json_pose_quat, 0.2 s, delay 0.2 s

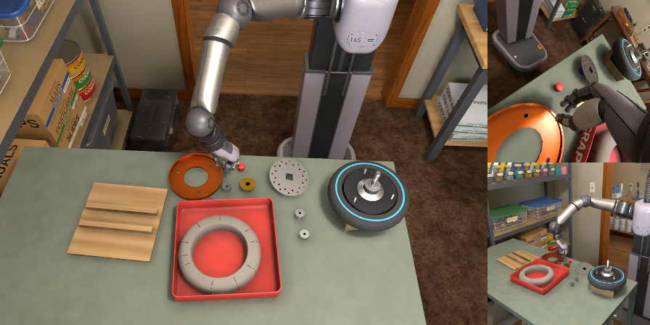R 480 -398 61, 1 -27 -96, -4 96 -27, 13, tips 13 27 105, 20 52 106, 5 52 105, -9 34 56. Base. Camera 1128 -301 984, -58 -3 -81, -5 100 0
{"arm": {"position": [0.480, -0.398, 0.061], "rotation": [0.002, -0.020, 0.990, -0.138], "gripper": 0.013, "thumb": [0.013, 0.027, 0.105], "index": [0.020, 0.052, 0.106], "middle": [0.005, 0.052, 0.105], "ring": [-0.009, 0.034, 0.056]}, "base": [0.000, 0.000, 0.000]}

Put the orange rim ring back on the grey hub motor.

{"arm": {"position": [0.483, -0.401, 0.036], "thumb": [0.013, 0.026, 0.105], "middle": [0.005, 0.052, 0.106], "ring": [-0.008, 0.034, 0.055]}}
